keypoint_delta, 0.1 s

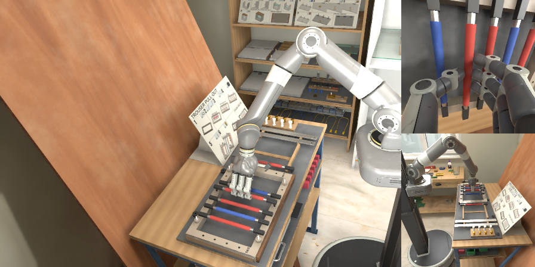R 44 1122 1139, -13 96 -23, -44 -26 -86, 11, tips 0 -18 175, 30 16 178, 0 16 178, -30 16 178. Base. Camera 2060, -7 58 81, 99 12 0

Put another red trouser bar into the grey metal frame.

R500504500495496491504502509t500512495i500494498m500492497r500494498
